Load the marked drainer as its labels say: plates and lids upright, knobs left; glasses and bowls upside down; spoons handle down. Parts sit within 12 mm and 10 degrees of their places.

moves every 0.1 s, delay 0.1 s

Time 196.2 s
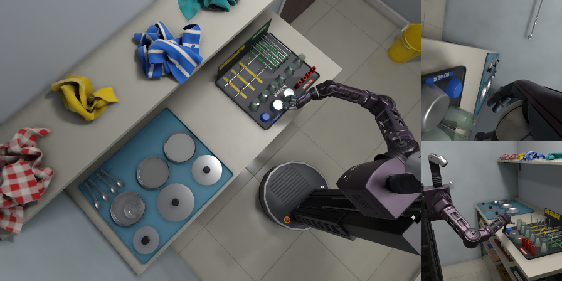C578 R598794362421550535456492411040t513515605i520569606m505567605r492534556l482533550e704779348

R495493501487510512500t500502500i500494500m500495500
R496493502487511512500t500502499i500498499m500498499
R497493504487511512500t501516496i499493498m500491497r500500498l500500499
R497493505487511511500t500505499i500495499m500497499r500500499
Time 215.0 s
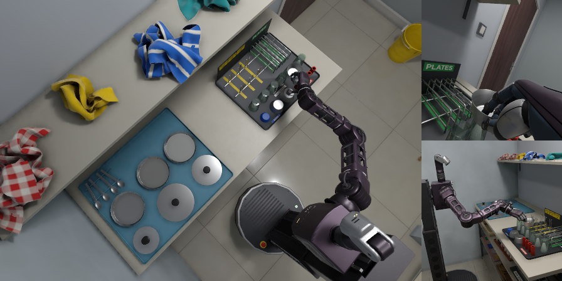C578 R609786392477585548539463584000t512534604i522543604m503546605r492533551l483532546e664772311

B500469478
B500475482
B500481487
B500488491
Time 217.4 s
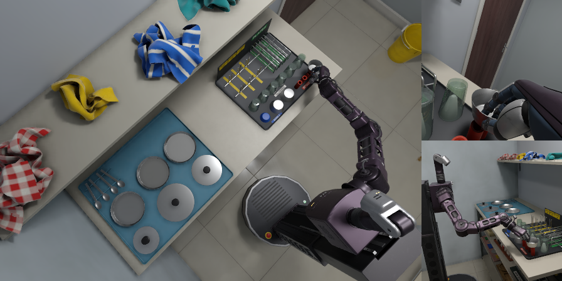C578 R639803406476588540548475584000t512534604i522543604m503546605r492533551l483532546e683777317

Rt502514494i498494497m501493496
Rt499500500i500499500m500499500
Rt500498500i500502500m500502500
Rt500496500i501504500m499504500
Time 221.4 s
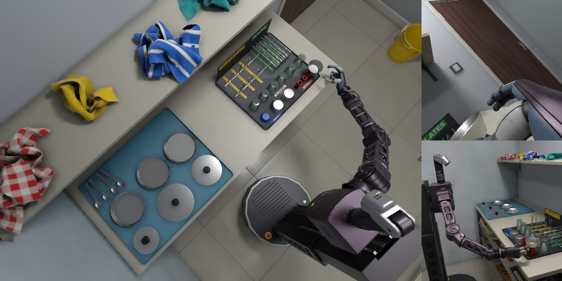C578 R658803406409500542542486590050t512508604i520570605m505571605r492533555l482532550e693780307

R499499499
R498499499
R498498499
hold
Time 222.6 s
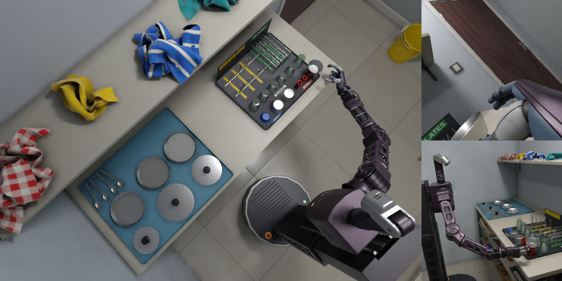C578 R658802406409500542542486590059t512504605i520577606m505574606r491532562l482532552e693780307

Rr499544516l494554515
Rr501526501l496533499
Rr501509498l499514494
R498500499m500501500l500506497
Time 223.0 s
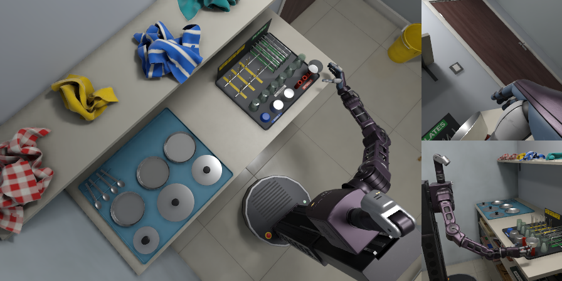C578 R658802406409500542542486590080t512489603i518586605m503589605r489585603l476582589e693780307

R491502502l500506497
R484504505r500501500
R479504508
R478503509500501500500
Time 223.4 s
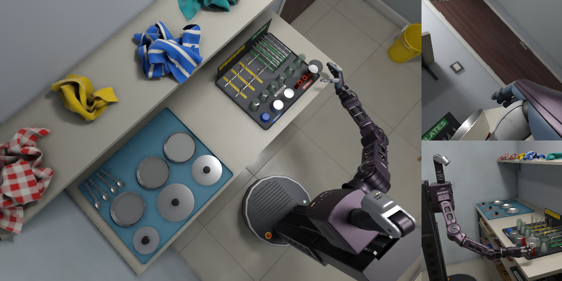C578 R655803407409500542542486590080t512489603i518587605m503590605r490590602l476587586e691781308

R478501509
R480500508
R483499507
R485499505
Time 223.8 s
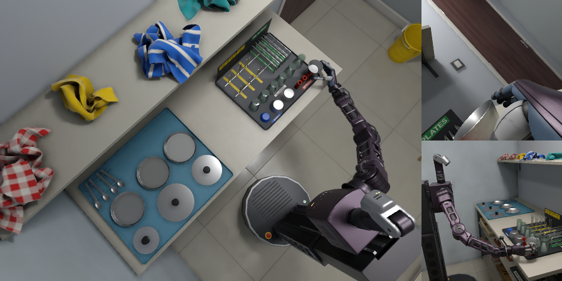C578 R647804411410500543542486589080t512489603i518587605m503590605r490590602l476588586e684783311

R491499502
hold
hold
hold
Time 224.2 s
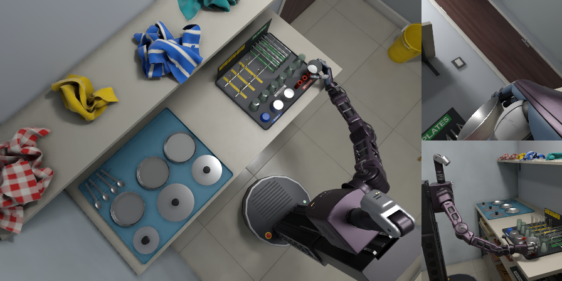C578 R643804413410500543542486589080t512489603i518587605m503590605r490590602l476588586e680783313

R499499499
Rt503517501m500489500
Rm500482501
Rt503514501m500482500
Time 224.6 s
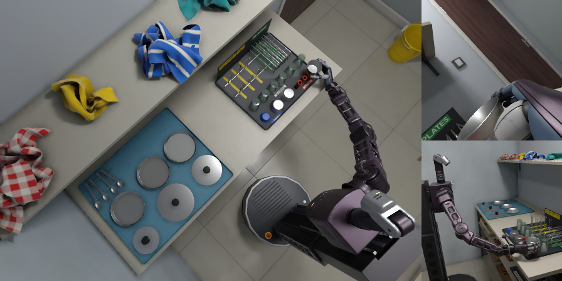C578 R643804413410500543542486589080t512489603i518587605m503590605r490590602l476588586e680783313

Rt502508500m500484500
Rt501511500m500483498
Rt501516499m501483497
Rt501520499m501483497
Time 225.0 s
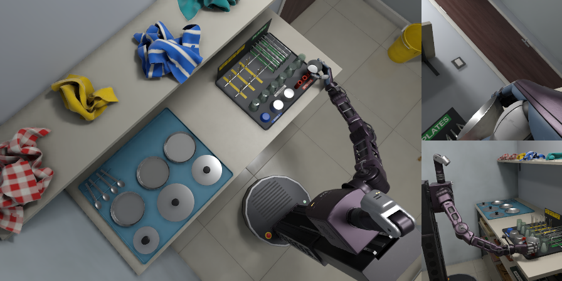C578 R643804413410500543542486589067t516501604i518587605m502574606r490590602l476588586e680783313

Rt500522499
Rt499523499
Rt497523500
hold
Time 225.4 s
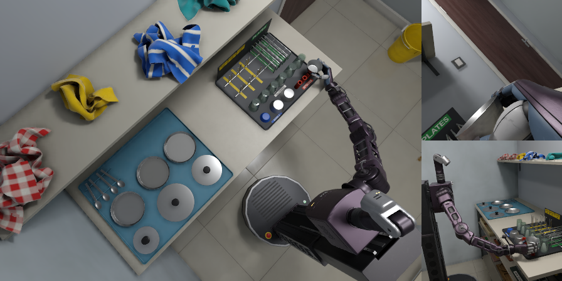C578 R643804413410500543542486589065t518503605i518588605m502574606r490590602l476588586e680783313

hold
R501488496
R500478493502499499500
R494475487507497496500
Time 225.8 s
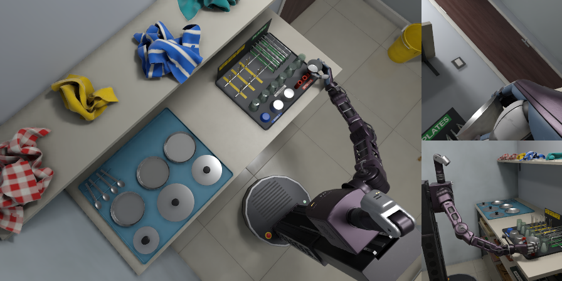C578 R643804413410500543542486589065t518503605i518588605m502575606r490590602l476588586e682783312

R486480483512495493500
R480485481516494492500
R477490480517493492500
R477493480517493492500
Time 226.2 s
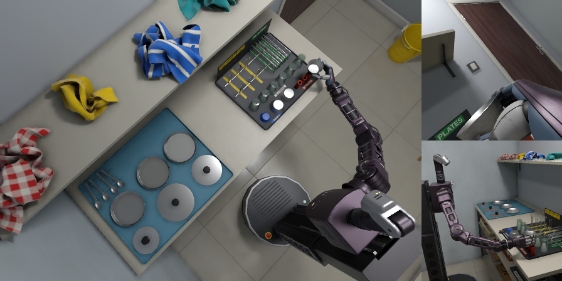C578 R638795407407501538536470588065t518504606i518588605m502575606r490590602l476588586e687784309

R478493480517493492500
R478493480518493491500
R479493480518493491500
R479493480517493492500
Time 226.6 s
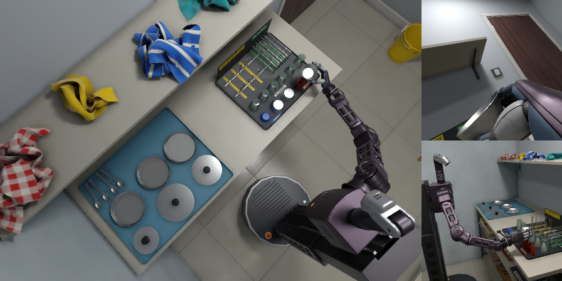C578 R630792399405504530523446581065t518504606i518588605m502575606r490590602l476588586e685786308

R479493480517493492500
R479493480517493492500
R479494480517493492500
R480494480517493492500
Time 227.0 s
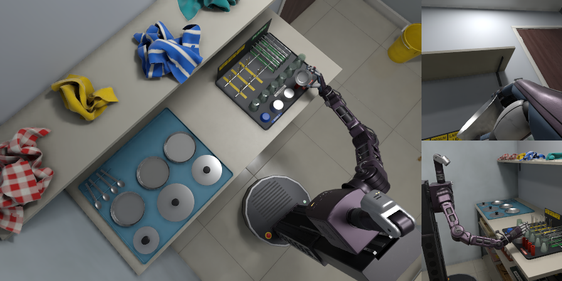C578 R621790391403509522509426567065t518504606i518588605m502575606r490590602l476588586e684786308

R481494481518493492500
R481494481518493492500e496500502
R481495481517494492500
R482495481517494492500
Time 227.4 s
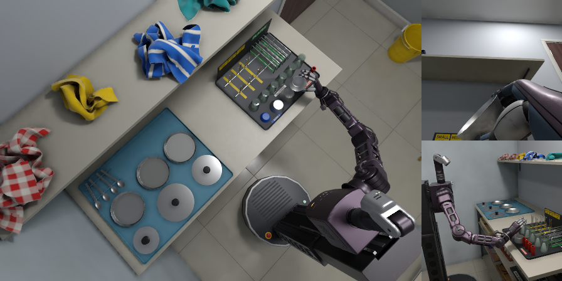C578 R614788384402514517496413550065t518504606i518588605m502575606r490590602l476588586e683786309

R482495482518493491500
R483496483517493491500
R483496483517493492500
R483497483517494492500
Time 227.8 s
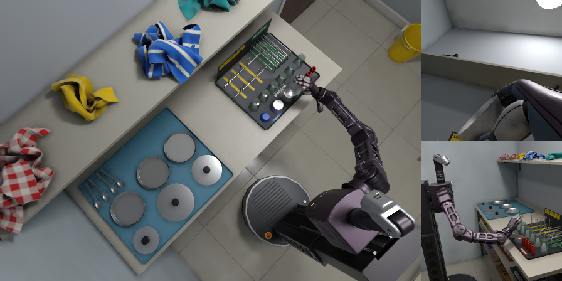C578 R606787376404523512480405524065t518504606i518588605m502575606r490590602l476588586e683785311

R484497483518494492500
R484497484518494492500
R485497485517493492500
R484498485517493492500
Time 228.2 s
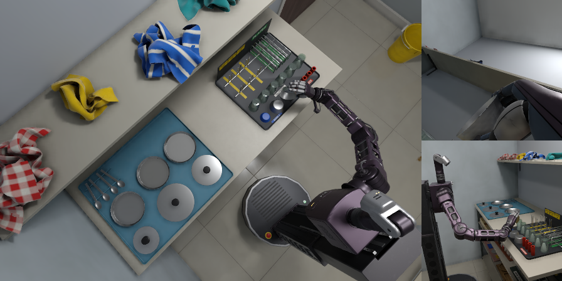C578 R600786370406531511469405498065t518504606i518588605m502575606r490590602l476588586e682783313

R485499486517493492500
R486498486518494492500
R486498487518494492500
R487499487517494492500
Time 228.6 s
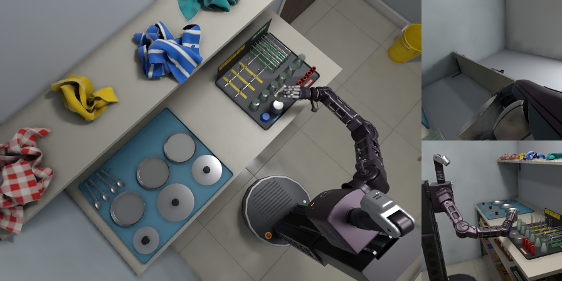C578 R594786364408539511460413472065t518504606i518588605m502575606r490590602l476588586e681780316

R487499488517493492500
R487499489518493492500
R487499490517494492500
R488500490517494492500
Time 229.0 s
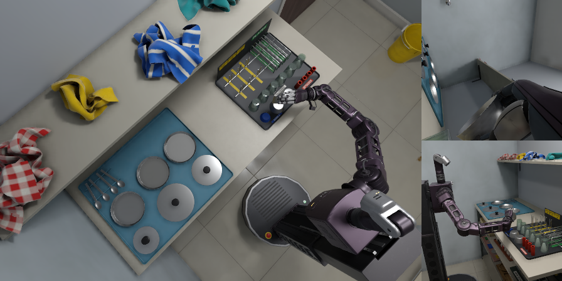C578 R589786360412546513455427449065t518504606i518588605m502575606r490590602l476588586e680777319

R488500490517494492500
R488500491518493492500
R488500491518494492500
R489500492518494492500
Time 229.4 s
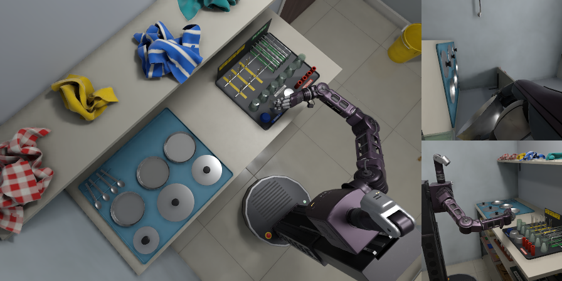C578 R584787357416551518453447429065t518504606i518588605m502575606r490590602l476588586e678773322

R489500493517494492500
R489500493517494492500
R489500493517494492500
R490500494518494492500
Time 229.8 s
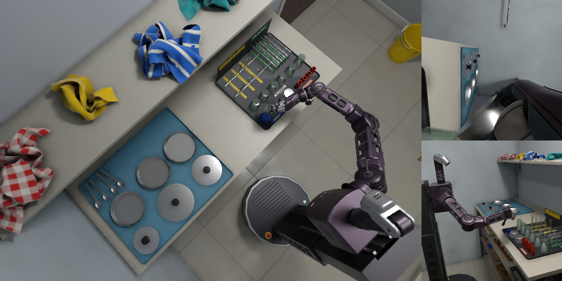C578 R581787355420555523454468417065t518504606i518588605m502575606r490590602l476588586e676769324

R490500494518494492500
R491500495516494492500
R491499496514495493500
R493499497511496495500
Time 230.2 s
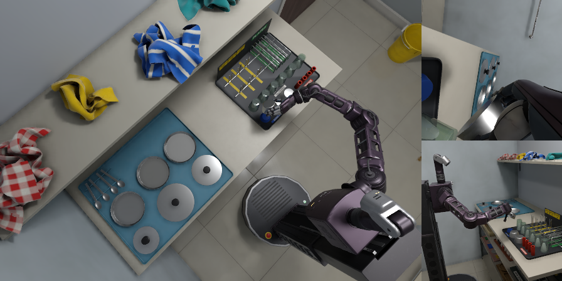C578 R576788353424557531461498408065t518504606i518588605m502575606r490590602l476588586e673766327

R495499497508497496500
hold
hold
hold
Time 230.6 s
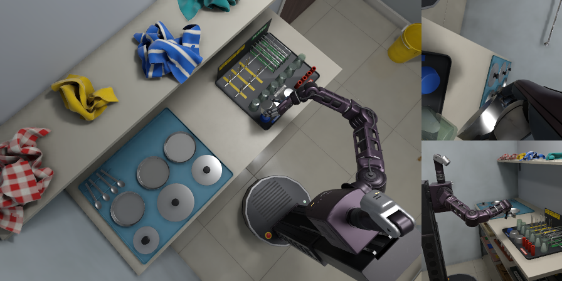C578 R574788352426558535465511407065t518504606i518588605m502575606r490590602l476588586e671764328

hold
hold
R500500498
hold
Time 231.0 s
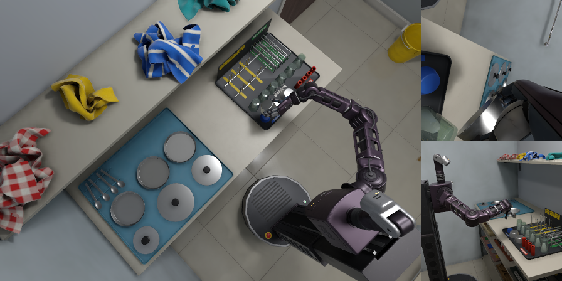C578 R574788352426558534465511407065t518504606i518588605m502575606r490590602l476588586e671764328

hold
hold
R501509498
R502521498501500500500
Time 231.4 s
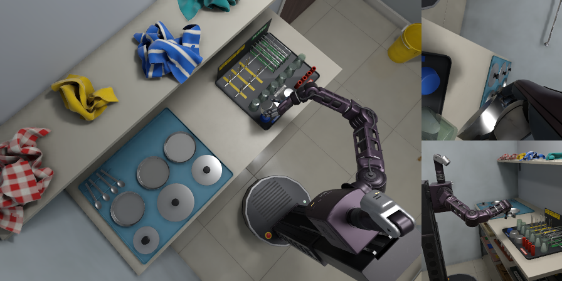C578 R574788352426558534465510407065t518504606i518588605m502575606r490590602l476588586e671764328

R503532498
R504537498
R503537498
R502534498501500500500
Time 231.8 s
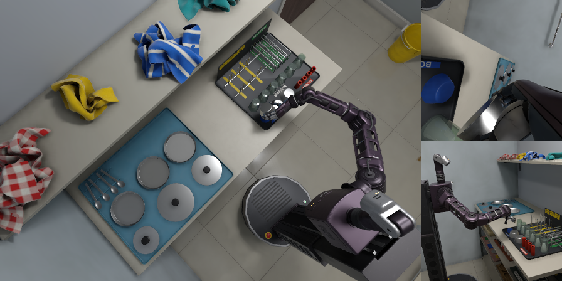C578 R576799352426557535465511407065t518504606i518588605m502575606r490590602l476588586e671768326

R501531499
R501528498
R504522497
R507515495
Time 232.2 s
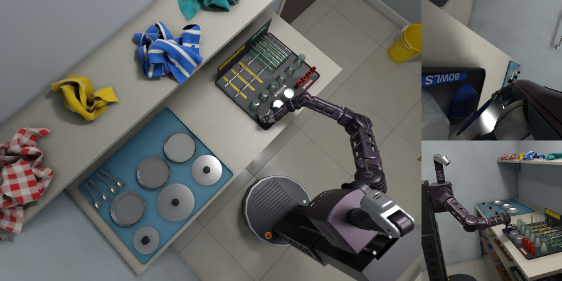C578 R576811352426557535465512407065t518504606i518588605m502575606r490590602l476588586e670774324

R509510495
R508509495
hold
R502502499
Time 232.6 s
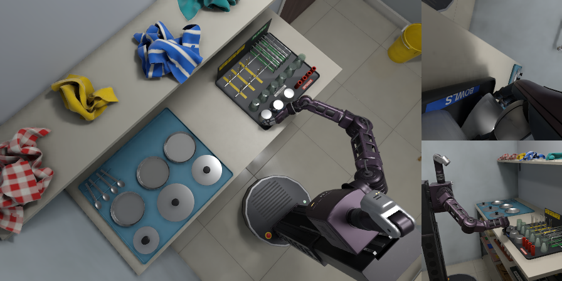C578 R580818350426557535465512407065t517504606i518588605m502575606r490590602l476588586e673776322

R500500499
R500500499
hold
Rt499511500i500501500m501491499
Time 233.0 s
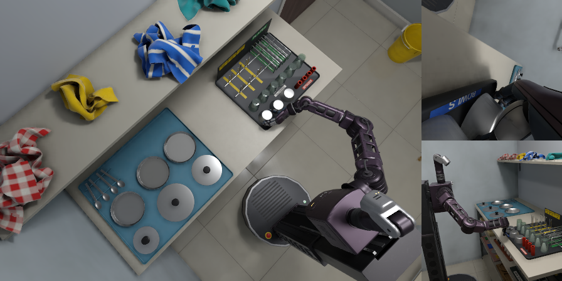C578 R580818350426557535465512407064t517504606i518588605m502575606r490590602l476588586e673776322

Rt501500500i500501500m500499500
Rt500498500m500502500
Rt500496500m500504500
Rt499491499m500512499
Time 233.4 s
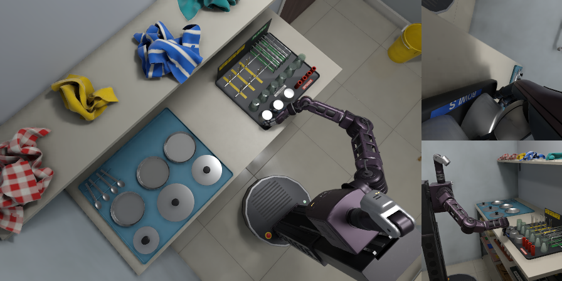C578 R580818350426557535465512407067t517503606i518588604m502577606r490590602l476588586e673776322

Rt497490498m501512499
Rm501508499
Rt497495499r500499500l500499500
hold
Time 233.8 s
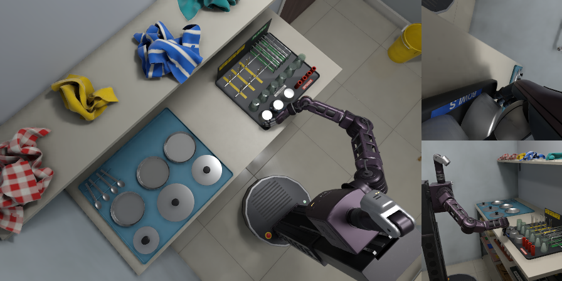C578 R580818350426557535465512407080t515494604i518588605m502589606r490590602l476588586e673776322

Rt499498500
hold
hold
hold
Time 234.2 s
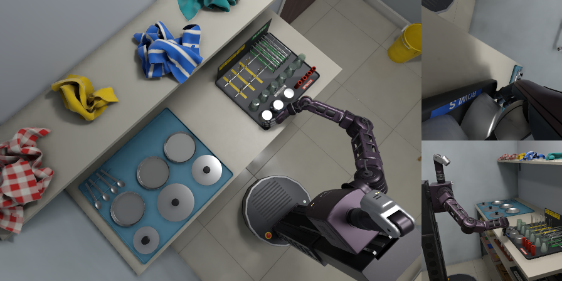C578 R580818350426557535465512407080t513491604i518588605m503589605r490589602l477587586e673776322

Rm501500500
R501495498
R505488497
R508478495
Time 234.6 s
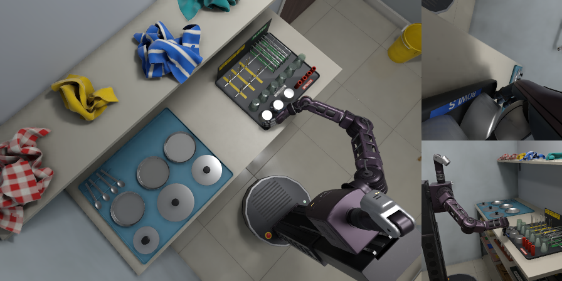C578 R580818350426557535465512407080t513490604i518588605m503589605r490589602l476587586e673776322

R510469494
R509464494
R507463495
R505468496
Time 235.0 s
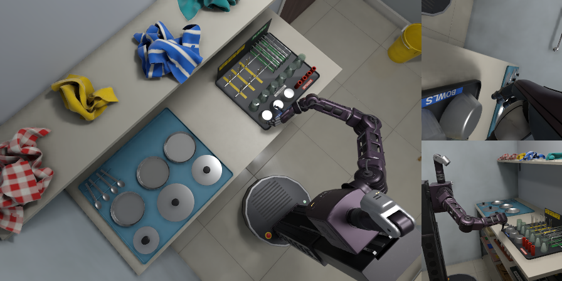C578 R584807348426557535465512407080t513490604i518588605m504589605r490589602l476587586e680770323

R503476497
R502485498
hold
hold
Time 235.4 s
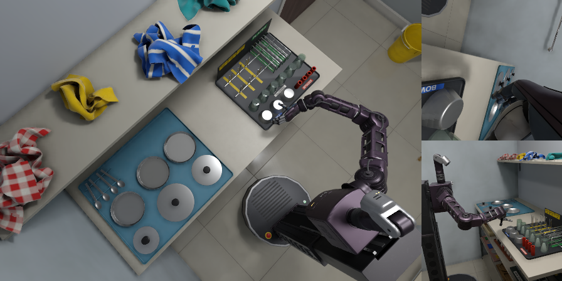C578 R586797347426557535465512407080t513490604i518588605m504589605r490589602l476587586e683765324

hold
R498500497499501504500t499508501i500495501m500495500r500494500l500485506
R497500494497503507500t499515501i500488501m500489500r500488500l500474506
R496500491496505511500m500489500r500488500
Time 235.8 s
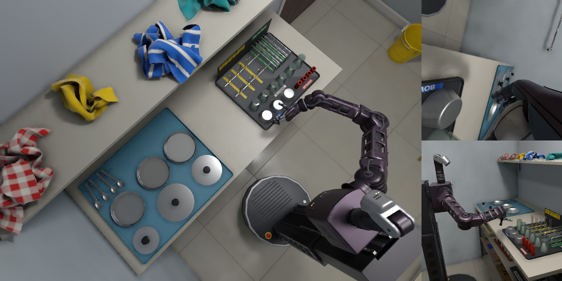C578 R585796347425556535464511407080t513492604i518587605m504588605r490588602l476584587e683765323

R496500490495507513500t500511500m500489500r500488500l501485501
R496500489494508515500t500511500i500494499m500488500r500488500l501495500
R495500488493509516500t500513500i500491500m500488500r500488500l500495500
R495500488492510515500t500512500i500490500m500488500r500488500
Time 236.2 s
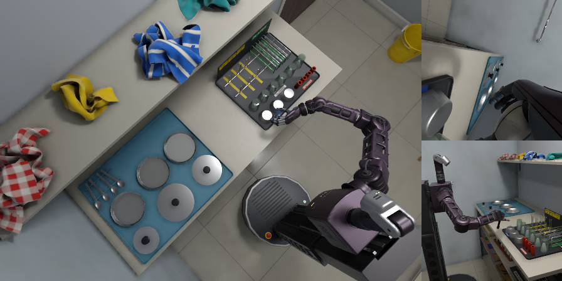C578 R584796344420546538456497410054t512508605i518575606m504574606r490572602l477560592e687769320

R495501489491510514500t500510500i500489500m500488500r500488500
R495501489491511513500t500503500i500488500m500489500r500495500
R494500490490512513500t500504500i500493500m500494500r500495500
R494500490490512512500t500504500i500493500m500496500r500497500
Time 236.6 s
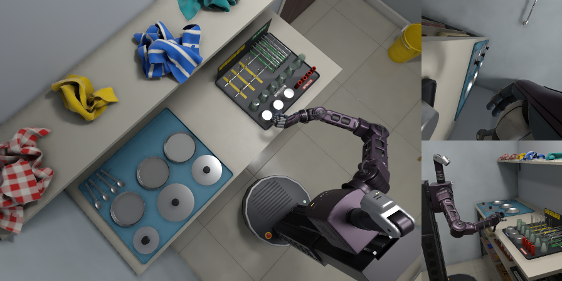C578 R582796340418534545446477419027t512520605i518561606m504559606r490558602l476557592e690777313

R494500491489512511500t501511498i500494499m500497499
R493500491488513509500t500502500i500497500m500499500
R492500492487513508500
R491500492487513507500i500501500
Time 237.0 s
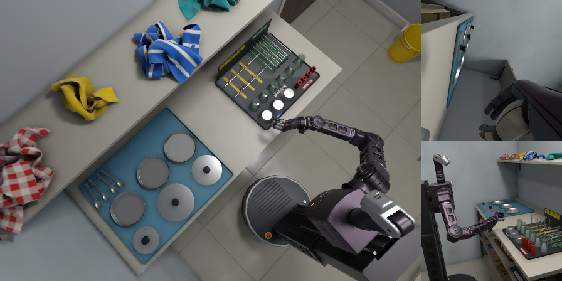C578 R580796337421530553439459432015t513526604i518554605m504555605r490556602l476557592e689786304

R491500493487513506500
R490500493486512504500
R488500494485512503500
R487499495485512502500
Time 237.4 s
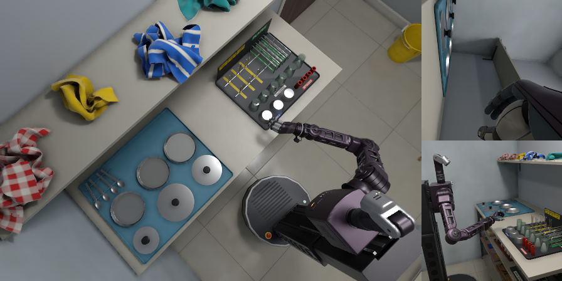C578 R577796334429535561432441456018t512524605i518554605m504555606r490555602l476557592e687792299

R486498495484511501500
R485499496483510500500
R484499496483510499500e483497515
R483499497483509497500
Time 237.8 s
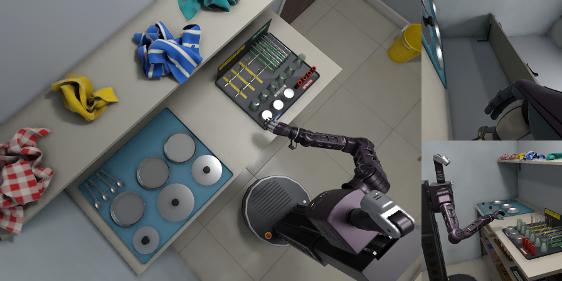C578 R573796333437546563429433478018t512524605i518555605m504555606r490555602l476557592e682793302

R482499497483508496500
R481499498482506495500
R479498497482505494500
R479498498482504493500
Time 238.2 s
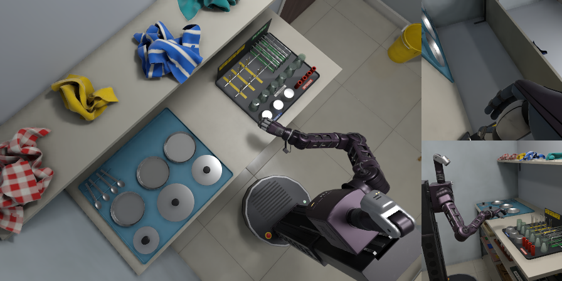C578 R565797332448565555425435506018t512524605i518555605m504555606r490555602l476557592e672792308

R478498498482503492500
R477497498482501492500
R476497498482499492500
R475497498483498491500
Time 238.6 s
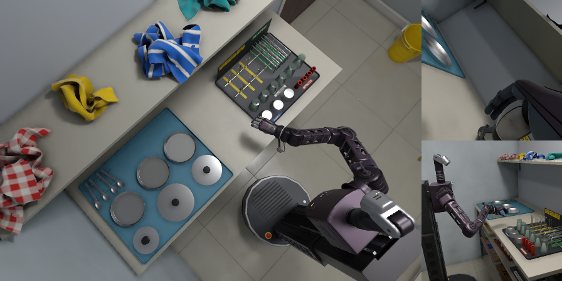C578 R557797331458582539419447524018t512524605i518555605m504555606r490555602l476557592e660789315

R475496498483497491500
R475496498484495490500
R475495498484494491500
R476495497485494492500
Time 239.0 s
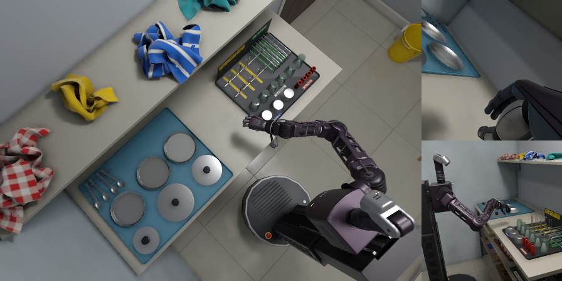C578 R547796330468593516412465531018t512524605i518555605m504555606r490555602l476557592e646782321

R479495497487494493500
R484497498491494494500
R489498498494496496500
R494498498497498498500
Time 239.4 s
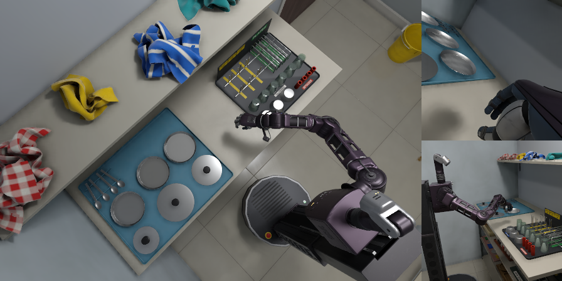C578 R540795329477597498407478529018t512524605i518555605m504555606r490555602l476557592e635776323

hold
R500499499500500500500
hold
hold
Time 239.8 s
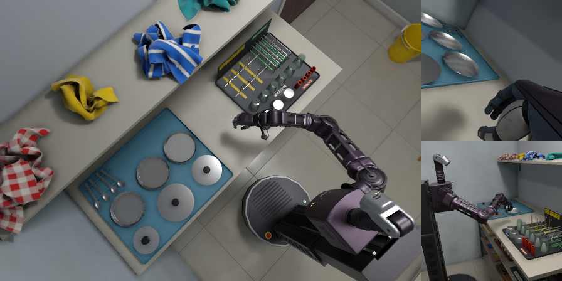C578 R538794328480598494405482527018t512524605i518555605m504555606r490555602l476557592e633775323

B504502505
B513509518
B526518536
B537525551
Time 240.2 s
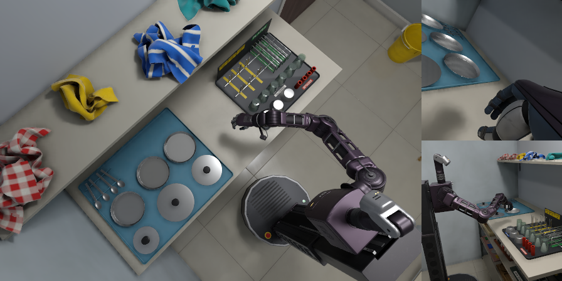C578 R534794327479598493405482525018t512524605i518555605m504555606r490555602l476557592e628775324

R493503500 B542528558
B540527556
B534523547
B522515531
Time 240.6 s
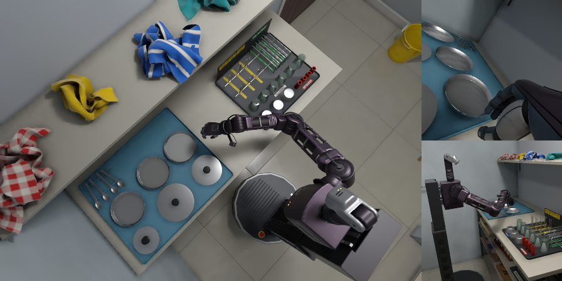C578 R496795314482598490402483510018t512524605i518555605m504555606r490555602l476557592e591775327

B508506512
hold
hold
hold
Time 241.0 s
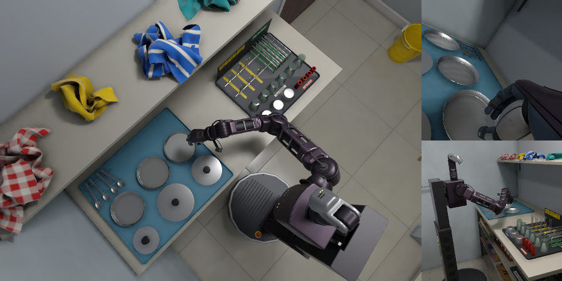C578 R485794308482598489402482504018t512524605i518555605m504555606r490555602l476557592e579775326

hold
hold
hold
hold
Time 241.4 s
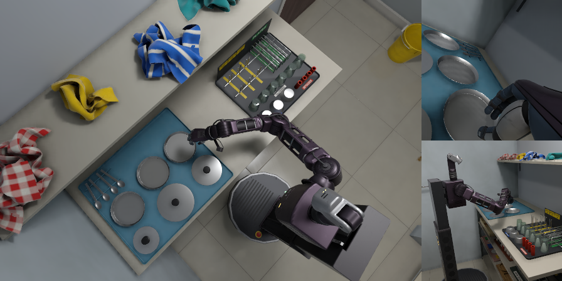C578 R485795308482598489402482504018t512524605i518555605m504555606r490555602l476557592e579775326

R501507498
R499516498
R499524498
R499526498
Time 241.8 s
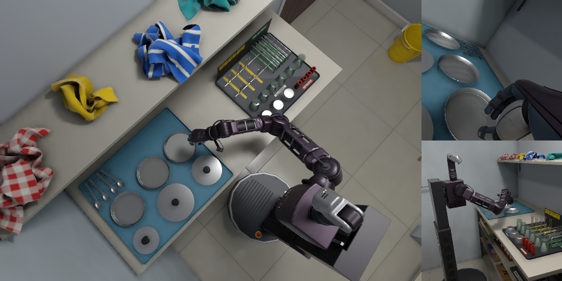C578 R485797308482598489402482504018t512524605i518555605m504555606r490555602l476557592e580776326

R500523498
R500516498500500500500
R501508498
R500503499
